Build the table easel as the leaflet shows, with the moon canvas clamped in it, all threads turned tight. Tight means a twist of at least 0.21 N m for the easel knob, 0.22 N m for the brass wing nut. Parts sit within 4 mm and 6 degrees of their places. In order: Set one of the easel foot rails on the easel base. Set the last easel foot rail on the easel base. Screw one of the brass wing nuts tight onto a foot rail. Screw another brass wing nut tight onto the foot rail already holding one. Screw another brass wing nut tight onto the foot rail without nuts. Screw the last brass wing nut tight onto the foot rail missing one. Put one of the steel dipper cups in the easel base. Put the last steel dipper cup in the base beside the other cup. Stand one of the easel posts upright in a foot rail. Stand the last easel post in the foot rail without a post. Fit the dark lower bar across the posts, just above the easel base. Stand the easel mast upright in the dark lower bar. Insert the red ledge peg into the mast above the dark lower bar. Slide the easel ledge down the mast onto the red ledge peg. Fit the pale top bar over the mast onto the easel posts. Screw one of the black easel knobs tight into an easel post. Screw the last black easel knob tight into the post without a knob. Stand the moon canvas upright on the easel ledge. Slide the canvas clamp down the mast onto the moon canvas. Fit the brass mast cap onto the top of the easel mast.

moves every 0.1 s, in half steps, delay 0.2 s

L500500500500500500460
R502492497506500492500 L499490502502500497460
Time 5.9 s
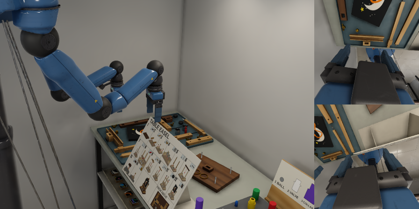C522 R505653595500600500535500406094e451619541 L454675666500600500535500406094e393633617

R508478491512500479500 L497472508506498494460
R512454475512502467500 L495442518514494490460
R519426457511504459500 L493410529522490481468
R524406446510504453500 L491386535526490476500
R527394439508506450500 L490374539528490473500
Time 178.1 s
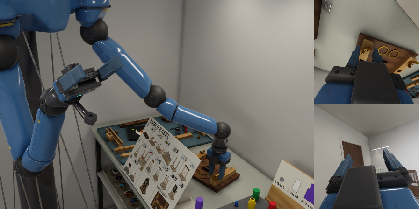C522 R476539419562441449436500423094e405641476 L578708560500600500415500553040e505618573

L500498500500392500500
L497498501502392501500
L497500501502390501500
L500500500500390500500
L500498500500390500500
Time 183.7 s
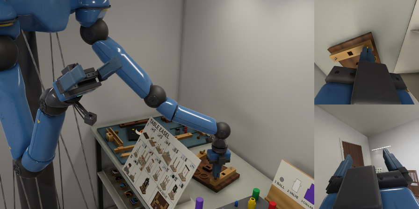C522 R476539418562441449436500423094e405641476 L577708560500600500401500490003e505618573

L499500502500610500500
L499500502500610500500
L499500502500608500500
L500500500500608500500
L500500500500602500500
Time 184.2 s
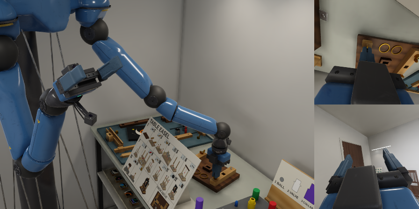C522 R476539418562441449436500423094e405641476 L577708560500600500433500575003e505618573

L499500502500564500500
L499500502500522500500
L499500502500504500500
hold
L499500502500500500537
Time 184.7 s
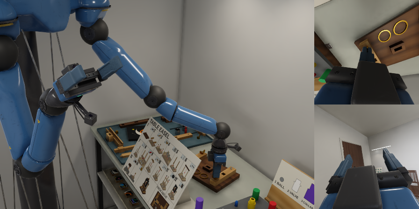C522 R476539418562441449436500423094e405641476 L578708560500600500497500600003e505618573

hold
hold
hold
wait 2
L501498498500492500500
L501498498500456500500
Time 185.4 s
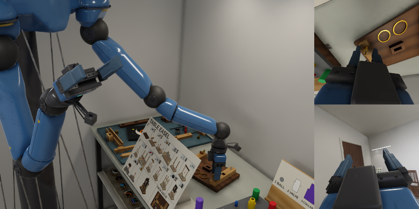C522 R476539419562441449436500423094e405641476 L577708560500600500497500600036e505618573

L500498500500418500500
L500500500500402500500
L500500500500400500500
L500498500500398500500
L499498502500398500500
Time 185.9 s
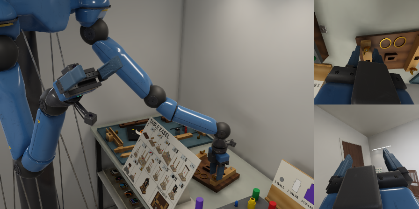C522 R476539418562441449436500423094e405641476 L578708560500600500448500585040e505618573

L499500502500398500500
L500500500502398501500
L500498500502398501500
L498498499500400500500
L498500499500400500500
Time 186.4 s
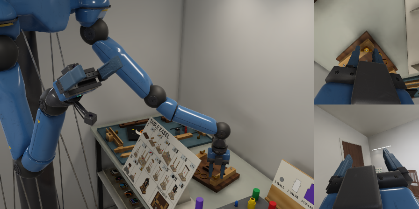C522 R476539418562441449436500423094e405641476 L578708560500600500400500505040e505618573

L500500500500398500500
L500500500500398500500
L497500501500404500500
L500498500500442500500
L500500500500480500500
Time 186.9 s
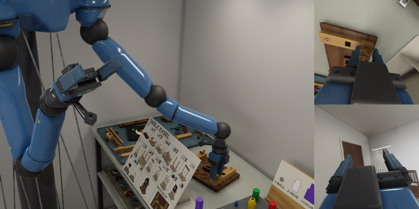C522 R476539418562441449436500423094e405641476 L577708560500600500439500420040e506618573

hold
hold
L500498500500502500460
hold
hold
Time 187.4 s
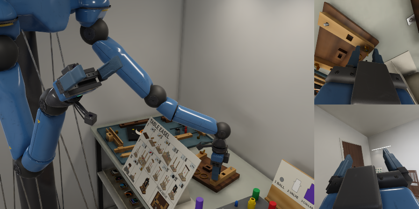C522 R476539418562441449436500423094e405641476 L578708560500600500463500407040e505618573

hold
hold
hold
hold
hold
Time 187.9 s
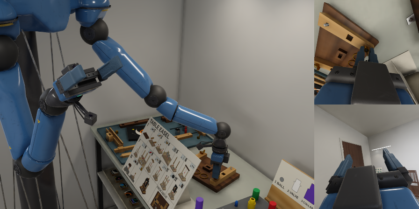C522 R476539418562441449436500423094e405641476 L577708560500600500462500408010e505618573

L499500502500506500500
L499500502500542500500
L499500502500580500500
L499500502500598500500
L499500502500600500500
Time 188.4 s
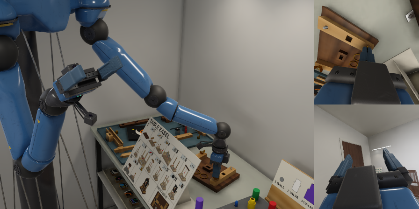C522 R476539418562441449436500423094e405641476 L577708560499600500450500414003e505618573

L499500502500600500500
L499500502500602500500
L499500502500602500500
L499500502500602500500
L499500502500602500500
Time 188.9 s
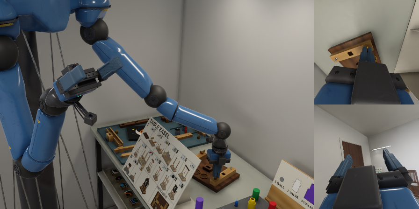C522 R476539418562441449436500423094e405641476 L577708560500600500400500491003e505618572

L499500502500600500500
L499500502500600500500
L499500502500596500500
L499500502500560500500
L499500502500524500500
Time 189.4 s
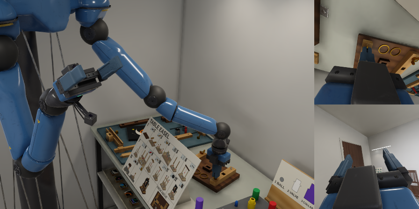C522 R476539418562441449436500423094e405641476 L577708560500600500435500576003e505618572

hold
L500500500500500500500
hold
hold
hold
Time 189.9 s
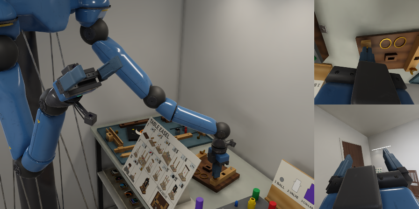C522 R476539418562441449436500423094e405641476 L577708560501600500455500589003e505619573

hold
L500500500500510500500
L500500500500516500500
L500500500500514500500
hold
hold
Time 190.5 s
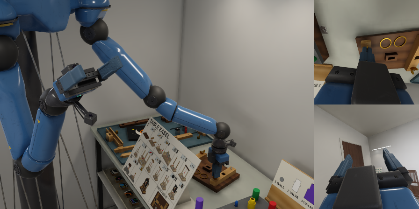C522 R476539418562441449436500423094e405641476 L577708560501600500458500591003e505618573

hold
hold
hold
hold
L500500500500504500536
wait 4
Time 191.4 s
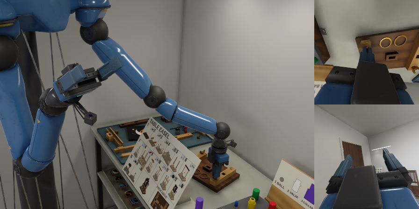C522 R476539418562441449436500423094e405641476 L577708560501600500460500592004e505618573

hold
hold
hold
L500494500
L500484500
L498472504500498500500
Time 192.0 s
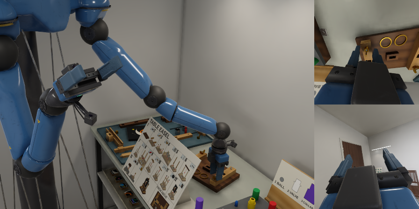C522 R476539418562441449436500423094e405641476 L578708560500600500462500592040e505618572

L498462510500492500500
L498460525500476500500
L496468549500454500500
L495472572500434500500
L495472592500416500500
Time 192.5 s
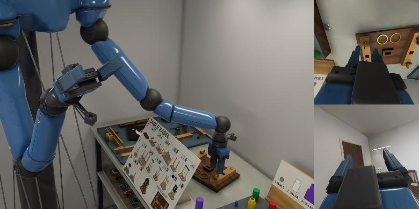C522 R476539418562441449436500423094e405641476 L577700562501600500454500589040e500623574

L495470601499406502500
L495466601499404502500
L493466600500404500500
L492468602500404500500
L494468602500404500500
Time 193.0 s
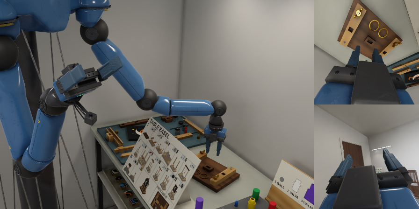C522 R476539419562441449436500423094e405641476 L576692587500600500404500530040e496626585

L497466601502404501500
L494466602501404503500
L494466602500404500500
L495466601500404500500
L493466600500404500500
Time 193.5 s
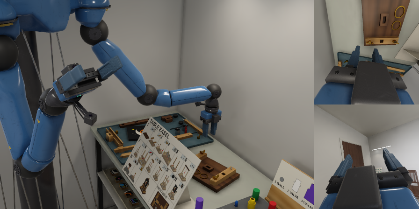C522 R476539418562441449436500423094e405641476 L575684612500600500414500449040e497625597

L495466601502404501500
L495468601502404501500
L494466602500404500500
L494466602500404500500
L494468598500408500500
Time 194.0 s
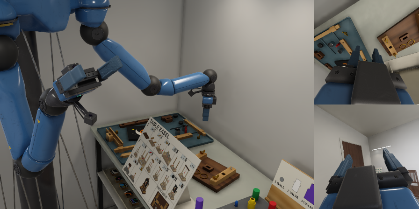C522 R476539418562441449436500423094e405641476 L573674643500600500498500400040e500618610

L494470589500414500500
L497476571502430501500
L497484547502454501500
L498490525500476500500
hold
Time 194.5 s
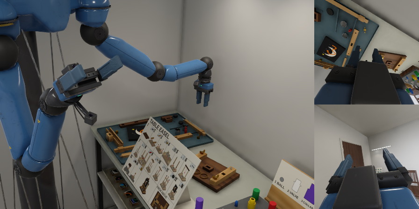C522 R476539419562441449437500423094e405641476 L572666668500600500572500431040e505605625

hold
hold
hold
R500502500 L500502500
R500510500e500510500 L500510500e500512500
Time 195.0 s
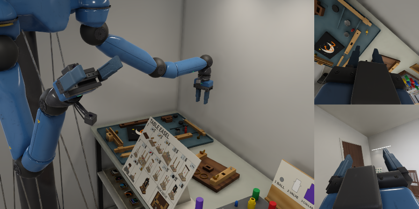C522 R476539418562441449436500423094e405641476 L571664672500600500579500439040e505603627

R500522500e501524498 L500522500e500526500
R500532500e503536499 L500534500e500538500
R500542500e499542502 L500542500e500542500
R500550500e493546506 L500550500e500542500
R500552500e490544507 L500552500e500540500
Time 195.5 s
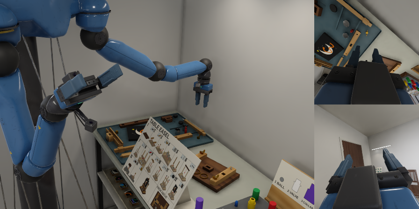C522 R476545419562441449436500423094e405646476 L571671672500600500579500439040e505607627

R498546499e494542504 L500544500e500540500
R498540499e499540502 L500538500e500540500
R498536499e503538499 L500536500e500540500
R500538500e503540499 L500538500e500540500
R500540500e500540500 L500540500e500542500
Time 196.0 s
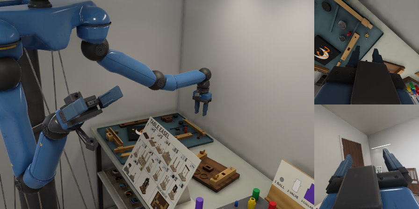C522 R476558418562441449436500423094e404658477 L571684672500600500579500439040e505619627

R500542500e500540500 L500540500e500542500
R500540500e500542500 L500540500e500542500
R500538500e503540499 L500538500e500542500
R500540500e500540500 L500540500e500542500
R500540500e500540500 L500540500e500542500
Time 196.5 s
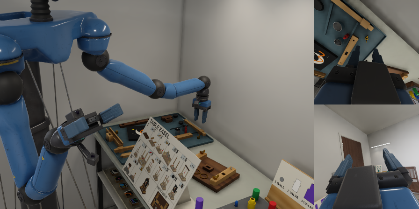C522 R476569419562441449436500423094e404669477 L571695672500600500579500439040e505630627

R500540500e500540500 L500540500e500542500
R498540499e500540500 L500538500e500542500
R498536499e503540497 L500536500e498542499
R500528500e510538491 L500528500e498544499
R500518500e510526493 L500518500e498532499
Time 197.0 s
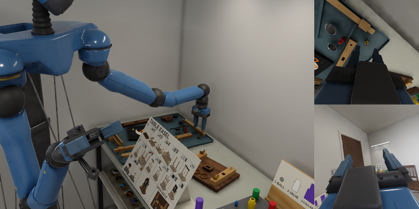C522 R476581418562441449436500423094e404680477 L571706672500600500579500439040e505641627

hold
hold
R497500501
hold
hold
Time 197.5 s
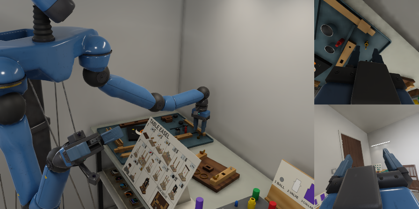C522 R476584418562441449436500423094e406686475 L572709672500600500579500439040e505648627

L500506500502498501479
L498512499502496501500
L499518497
L500518500
L500510500
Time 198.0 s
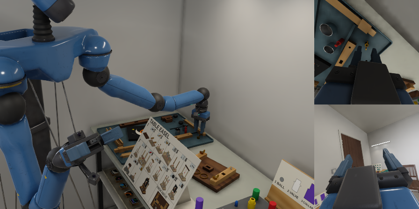C522 R476584418562441449436500423094e406686476 L571711671500600500580501440023e505648627

hold
L500500500
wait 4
L499510502
L501522503
L501526503
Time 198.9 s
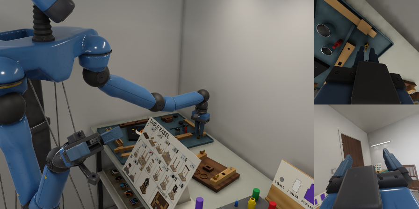C522 R476584419562441449436500423094e406686476 L571713671500600500580501440019e506647627

L499522502
L500514500499500497500
hold
hold
hold
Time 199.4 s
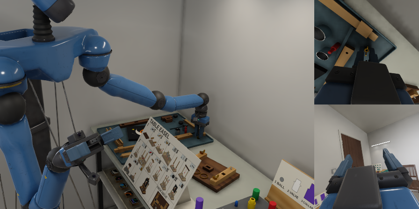C522 R476584419562441449436500423094e406686476 L572719672500600500580500440019e506645628

L500500500500500500481
hold
hold
hold
hold
hold
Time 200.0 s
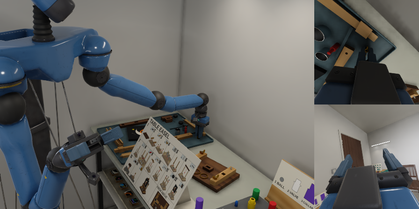C522 R476584419562441449436500423094e406686476 L572719672501600500580499440004e506645628

L500496500
L500486500
L498478499
L498476499
L498478499
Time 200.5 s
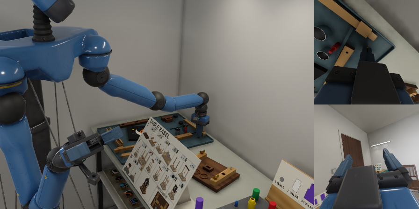C522 R476584419562441449436500423094e406686476 L572718672501600500580499440003e506646627

L500486500
hold
hold
hold
R500494500 L498494499
R500482500e500482500 L498482499e500482500
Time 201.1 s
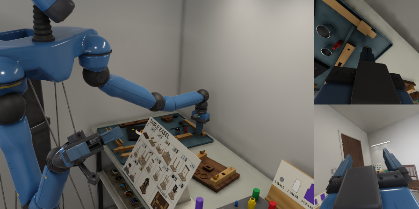C522 R476584419562441449436500423094e406686476 L572713672501600500580499440003e505647627

R498468499e497466503 L500468500e502462501
R497464501e494462504 L499462502e502456501
R498474499e497472503 L497472501e500470500
R500488500
hold
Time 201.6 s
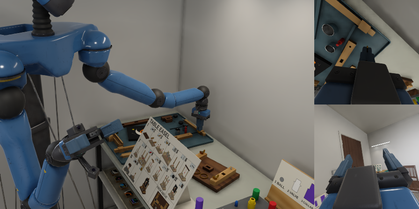C522 R476579418562441449436500423094e406680476 L572708672501600500580499440003e505641627

L501500498
hold
L500498500
L501498498
L507498488
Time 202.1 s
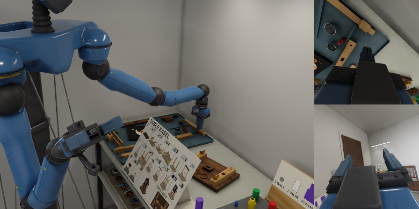C522 R476577419563441449436500423094e405678476 L572706672501600500580499440003e505640627

L517498472500498500500
L532496447502496501500
L547494422500494500500
L557492405500494500500
L562492398500494500500
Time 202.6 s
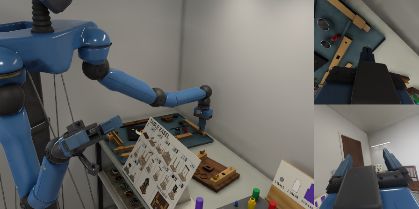C522 R476576419562441449436500423094e405678476 L575706666501600500581500441003e507640624

L564492395500494500500
L560492393500494500500
L550492391498494499500
L537492387498494499500
L524492382500494500500
